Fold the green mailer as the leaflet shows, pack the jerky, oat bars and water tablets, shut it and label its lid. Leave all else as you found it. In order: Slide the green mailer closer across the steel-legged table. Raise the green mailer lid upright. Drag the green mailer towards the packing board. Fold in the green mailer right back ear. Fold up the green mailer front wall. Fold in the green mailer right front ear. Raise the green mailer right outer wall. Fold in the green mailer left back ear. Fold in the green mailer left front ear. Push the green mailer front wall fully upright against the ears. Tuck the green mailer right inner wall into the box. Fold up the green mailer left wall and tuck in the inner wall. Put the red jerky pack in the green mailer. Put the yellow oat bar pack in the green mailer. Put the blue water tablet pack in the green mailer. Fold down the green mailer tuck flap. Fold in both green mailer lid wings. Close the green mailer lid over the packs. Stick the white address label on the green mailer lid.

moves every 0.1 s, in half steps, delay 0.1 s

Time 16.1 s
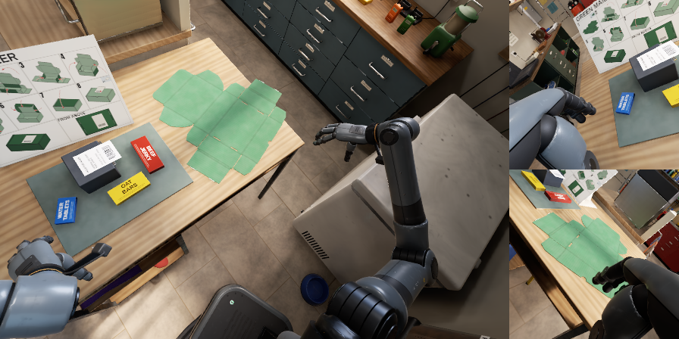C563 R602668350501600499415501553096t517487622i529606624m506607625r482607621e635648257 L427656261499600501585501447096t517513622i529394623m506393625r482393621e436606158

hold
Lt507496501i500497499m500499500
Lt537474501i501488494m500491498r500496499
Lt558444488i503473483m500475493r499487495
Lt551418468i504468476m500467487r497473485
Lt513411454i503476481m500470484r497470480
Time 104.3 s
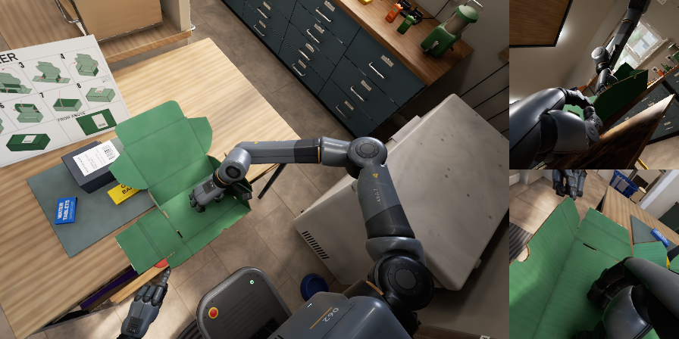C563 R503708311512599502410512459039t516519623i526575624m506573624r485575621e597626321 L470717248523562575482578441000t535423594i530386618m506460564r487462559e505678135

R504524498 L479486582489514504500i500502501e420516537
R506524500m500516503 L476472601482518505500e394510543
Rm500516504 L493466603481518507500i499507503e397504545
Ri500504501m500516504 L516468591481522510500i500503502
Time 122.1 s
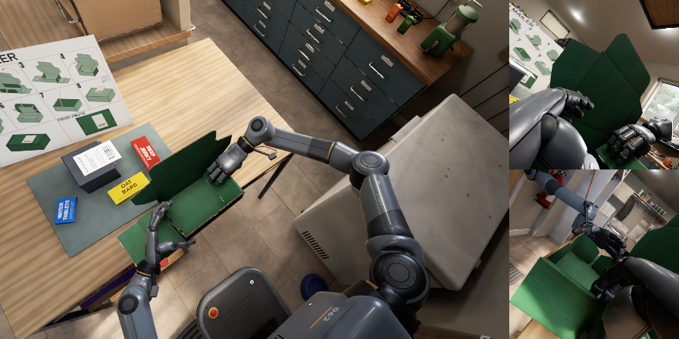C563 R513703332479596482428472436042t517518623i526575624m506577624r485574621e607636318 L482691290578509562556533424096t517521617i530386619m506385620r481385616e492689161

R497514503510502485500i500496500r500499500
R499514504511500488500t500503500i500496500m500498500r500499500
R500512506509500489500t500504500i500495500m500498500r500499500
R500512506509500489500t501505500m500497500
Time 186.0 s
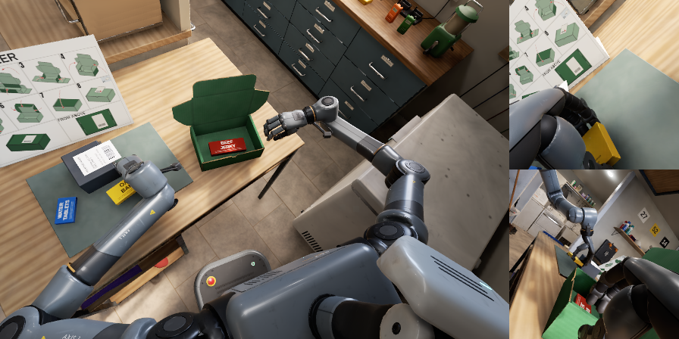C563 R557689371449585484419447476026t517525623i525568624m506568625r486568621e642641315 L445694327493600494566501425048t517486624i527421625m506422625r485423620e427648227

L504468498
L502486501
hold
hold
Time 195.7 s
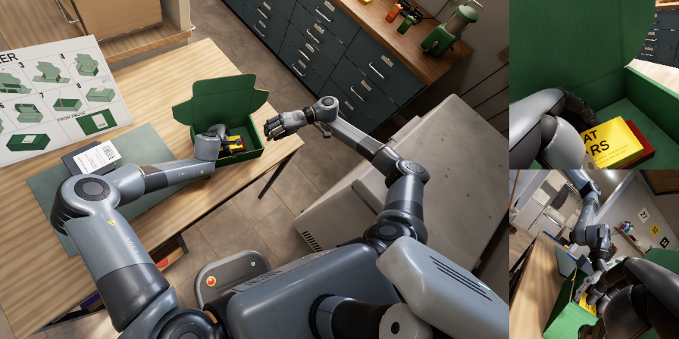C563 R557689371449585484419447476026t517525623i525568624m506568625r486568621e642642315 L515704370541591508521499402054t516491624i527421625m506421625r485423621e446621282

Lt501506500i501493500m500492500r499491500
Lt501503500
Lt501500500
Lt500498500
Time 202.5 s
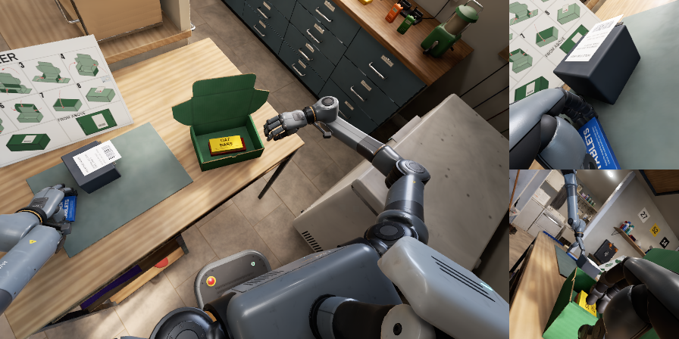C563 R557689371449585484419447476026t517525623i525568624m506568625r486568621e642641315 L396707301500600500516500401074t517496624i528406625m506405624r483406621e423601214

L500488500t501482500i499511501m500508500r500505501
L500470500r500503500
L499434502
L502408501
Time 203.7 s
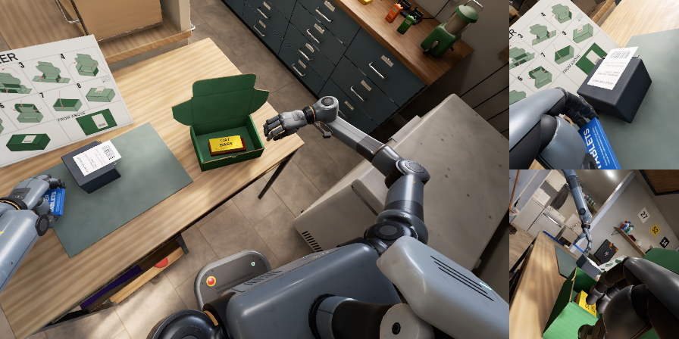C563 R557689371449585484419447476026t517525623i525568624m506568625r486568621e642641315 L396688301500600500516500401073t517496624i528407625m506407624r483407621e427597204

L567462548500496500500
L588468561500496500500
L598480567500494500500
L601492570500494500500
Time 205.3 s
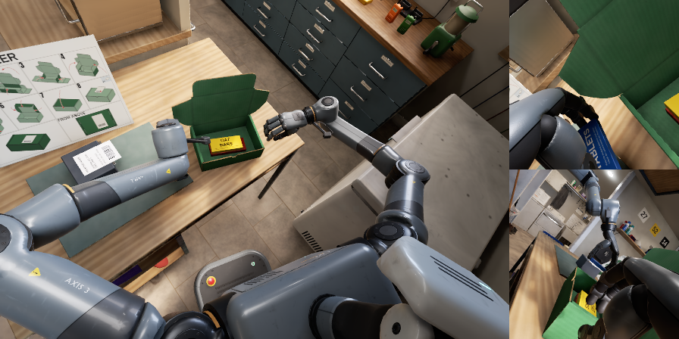C563 R557689371449585484419447476026t517525623i525568624m506568625r486568621e642641315 L478681355500600499532499405073t517496624i528407625m506407624r483407621e434603266

L614506543502498501500e564518585
L606510540e567518575
L598516537e568518565
L587534534e569528558
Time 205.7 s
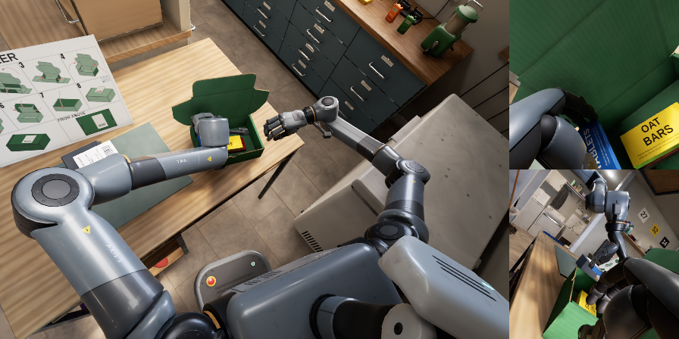C563 R557690371449585484419447476026t517525623i525568624m506568625r486568621e642641315 L502683364500600500533500406073t517496624i528407625m506407624r483407621e449607283

L576550529
L548564518
L522568508501500498500
L504548501
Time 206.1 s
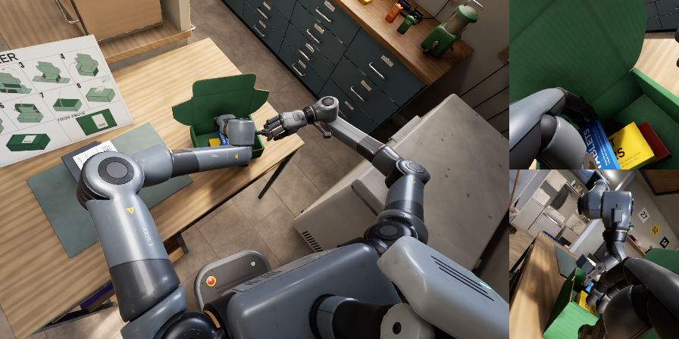C563 R557689371449585484419447476026t517525623i525568624m506568625r486568621e642641315 L516695370499600499533500406073t517496624i528407625m506407624r483407621e459616291

L498524499t501486500i500507501m500505500r500503500
L498508499t500495500i500502500m500502500r500501500
Lt500501500i500499500m500499500r500499500
L498506499t500501500i500499500m500499500r500498500
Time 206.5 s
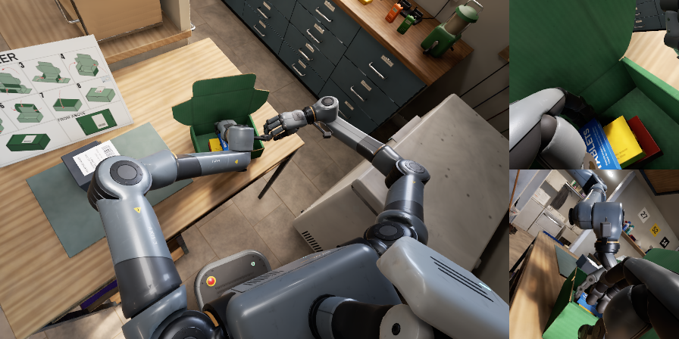C563 R557689370449585485419447476026t517525623i525568624m506568625r486568621e642641315 L516699370500600500533500406074t517497624i528406625m506406624r483407621e460618291

Lt500501500i500498500m500498500r500498500
Lt500501500i500498500m500498500r500497500
Lt500504500i500496500m500496500r500496500
Li500497500
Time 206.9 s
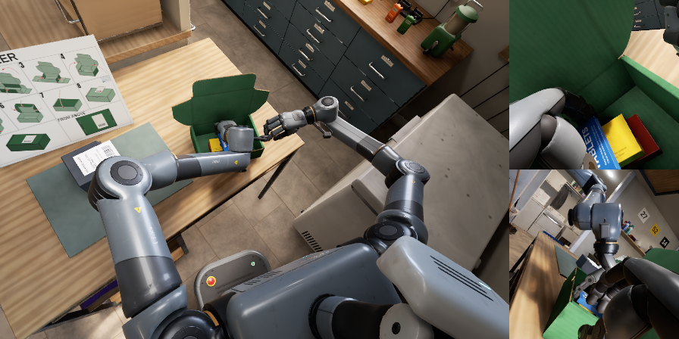C563 R557689371449585484419447476026t517525623i525568624m506568625r486568621e642641315 L516700370500600500533500406083t517501624i528401625m506402624r483402621e460618291

Lt500504500i500499500m500498500
Li500501500
hold
Lt500501500
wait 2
Re500498500 L500448500t500494500i500505500m500506500r501506500e494464498
L500398500t500488500i499511500m500512500r501512500e490438494
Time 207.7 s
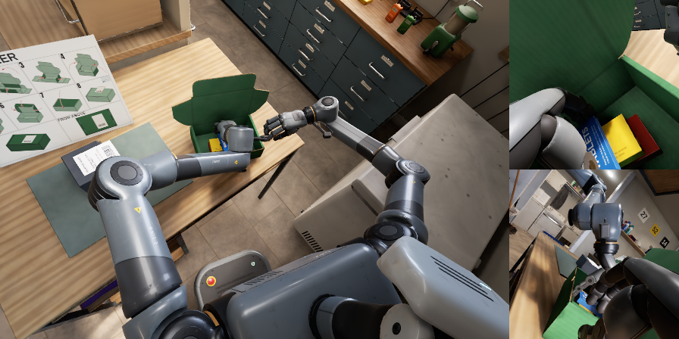C563 R557689371449585484419447476026t517525623i525568624m506568625r486568621e642641315 L516696370500600500533500406084t517504624i528403625m506402624r483403621e459616290

L503378500500500506500t500488500i499511500m500512500r501512500e494428492
R497502497 L506380500498500511500t500489500i499511500m500512500r501512500e507432495
R478520492 L509378505498498517500t500489500i499511500m500512500r501512500e521434500
R462538488500502500500 L510380506500498521500t500489500i499511500m500512500r501512500e533434502
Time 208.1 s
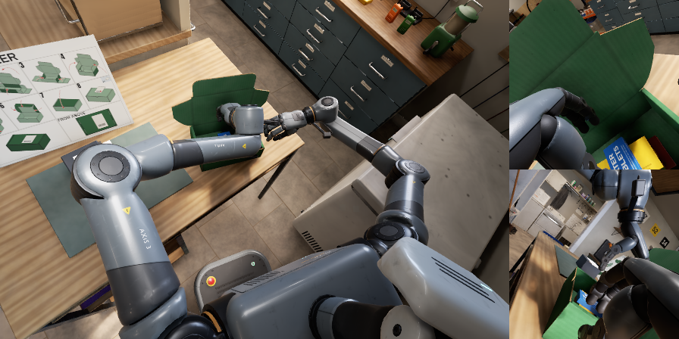C563 R555691370449585485419447476026t517525623i525568624m506568625r486568621e641642316 L517669370493600500534502406055t517489624i527418625m506418624r484418621e460601289

R471536491 L512384508499498523500t500490500i499506500m500505500r500505500e540438503
R490524496 L509384511499498523500t500498500i499506500m500505500r500504500e544442501
R500524497 L506382524500500518500t500498500e544452501
Rm500501502 L497388543498500514500m500501500e546462503
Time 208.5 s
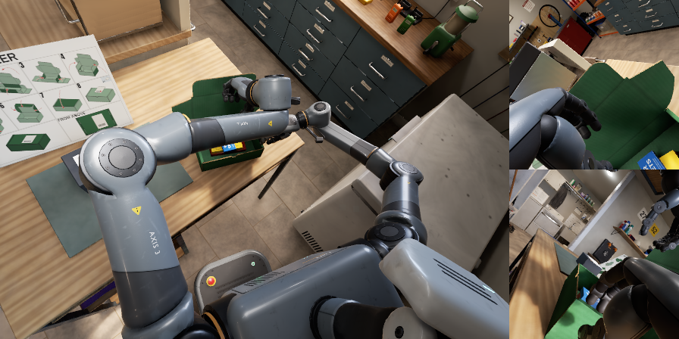C563 R551695369448584486419446476027t517525623i525568624m506569623r486568621e639645316 L519643373477597500534508406039t517482624i526426625m506426624r485426621e469588290

R497522497 L483426568498498509500t500492499i500505499m500503500e547484510
L474470581t500498500i500501500m500501500e545508515
L472496571502500501500i500499500
Rm500499503 L479504551m500499500
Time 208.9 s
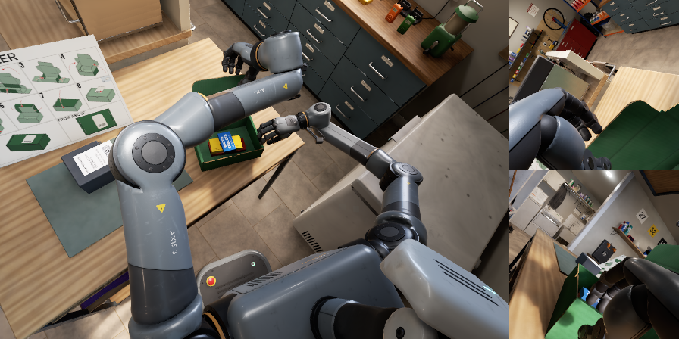C563 R551695369447584486420445476027t517525623i525569624m506569623r486568621e639645316 L514632387473596498535508407033t517478624i526429625m506428624r485426621e479588293

R497520497 L489506528
Ri500499500
Rm500499503
hold
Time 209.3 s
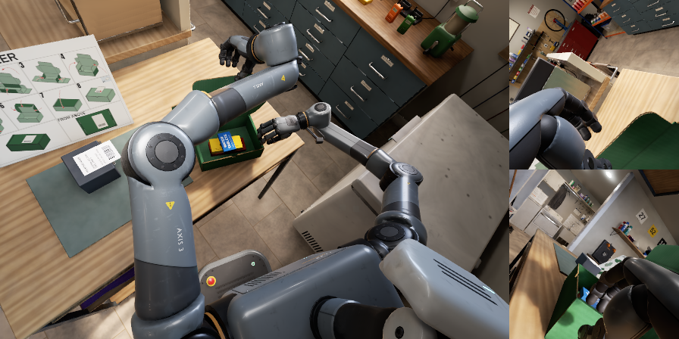C563 R552695369447584486420445476027t517525623i525568624m506569624r486568621e639645316 L513632390473596499534509407035t517479624i526427625m506427625r485426621e480589293

L496504505
hold
L496504505
L495506509
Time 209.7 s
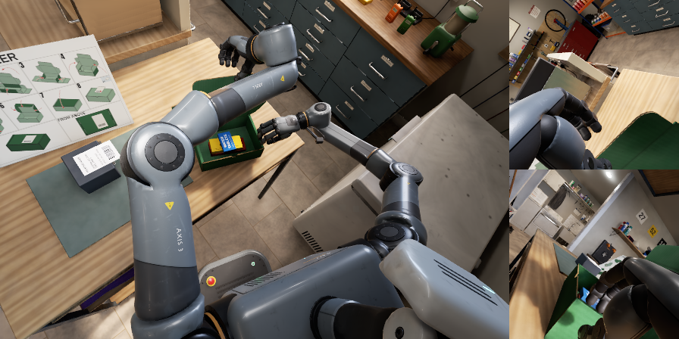C563 R552695369447584486420445476026t517525623i525568624m506568624r486568621e639645316 L513633390473596499535509407036t517479624i526427625m506427625r485426621e480589293

hold
hold
L496502505
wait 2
L490524505502500501500
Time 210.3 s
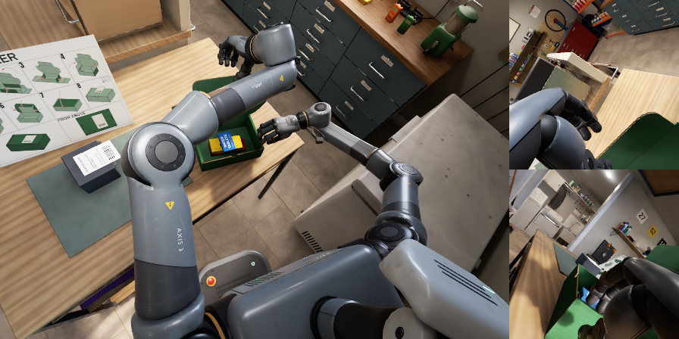C563 R551695369447584486420445476026t517525623i525568624m506568625r486568621e639645316 L513633391473596499534509407036t517479624i526427625m506427625r485426621e480590294

L479558503506500502500
L477566502506502502500
L482550503t500499500i500501500
L489528504503500500500t500494500i499506500m500505500r500505500e493502499
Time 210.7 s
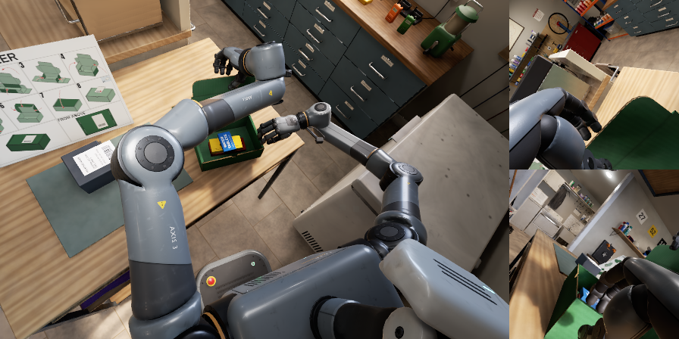C563 R551694369447584486420445476026t517525623i525568624m506568625r486568621e640645316 L509644391471596503534513407035t517479624i526427625m506427625r485426621e475594294

Le498496499
Lt500495500i499506500m500505500r500505500
Lt500495500i499506500m500505500r500505500
Lt500496500i499506500m500505500r500505500
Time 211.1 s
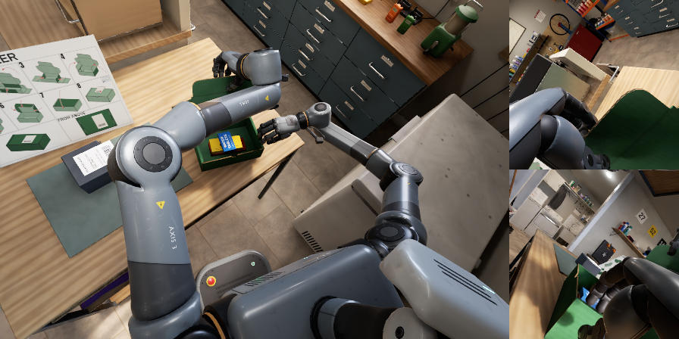C563 R552695369447584486420445476026t517525623i525568624m506568625r486568621e639645316 L509645391471596504534514407022t517473624i525435625m506433625r486432621e474593293

Lt500495500i499506500m500505500r500505500
Lt500495500i499506500m500505500r500505500
Lt500495500i499506500m500505500r500505500
Lt500495500i499506500m500505500r500505500
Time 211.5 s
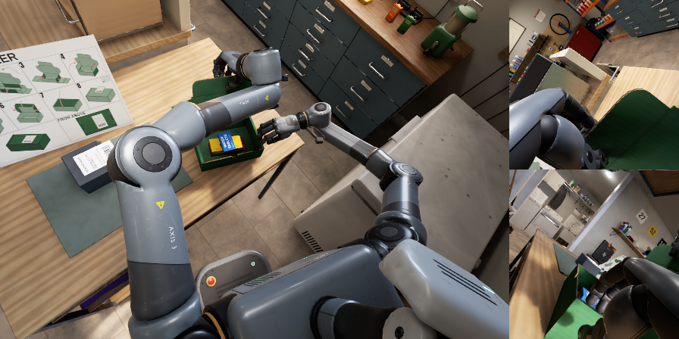C563 R552695369447584486420445476026t517525623i525568624m506568625r486568621e639645316 L509645391471596504534514407010t517467624i524442625m506439625r486439621e475593293

Lt500495500i499507500m500505500r500505500
Lt500494500m500505500r500505500
Lt500494500m500505500r500505500
L497504500506500502500t500498499i500503499m500503500r501506500
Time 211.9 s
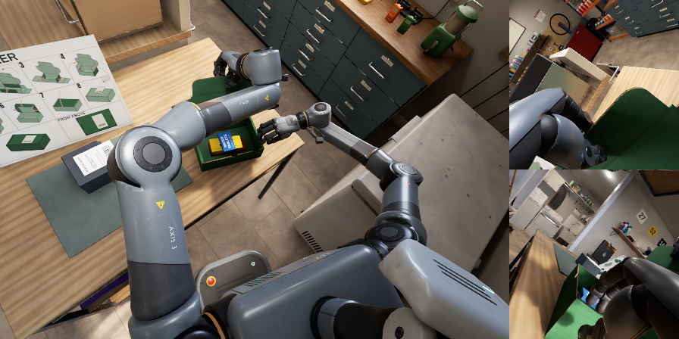C563 R552695369447584486420445476026t517525623i525568624m506568625r486568621e639645316 L509645391471596504534514407001t517463625i524447626m506445625r487444621e475593293

Rm500499501 L498504496518500507500t502483493i499513495m500503497r500504499
L501506490532500512500t504469485i498520491m500507496r500505498
L502508486547500517500t506460478i498524488m500509495r501507497
L503508484551500518500
